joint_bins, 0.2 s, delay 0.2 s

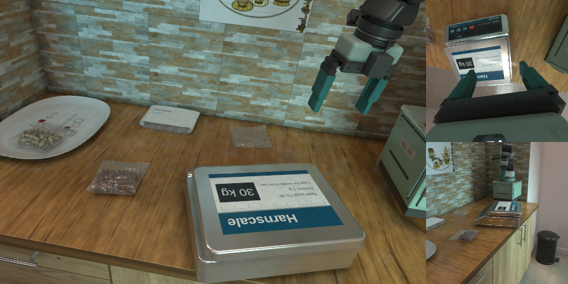R joints 68 5 0 134 -12 38 -79, 96 -341 1120, -9 -11 -99, -35 93 -7, 94. Camera 641 -520 1344, -84 -8 -54, -15 99 9

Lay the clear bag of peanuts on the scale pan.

129 136 127 123 122 123 120 255
